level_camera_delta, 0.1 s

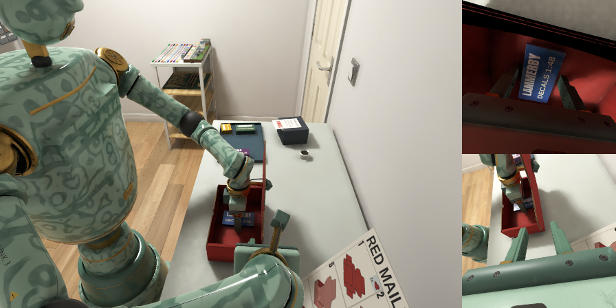R 57 508 356, 7 62 78, 100 0 -9, 39. L 7 694 589, 0 100 1, -11 1 -99, 70. Base. Camera 1552, -2 60 80, 100 3 0

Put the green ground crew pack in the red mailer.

R500500500 L498483500 B500500500
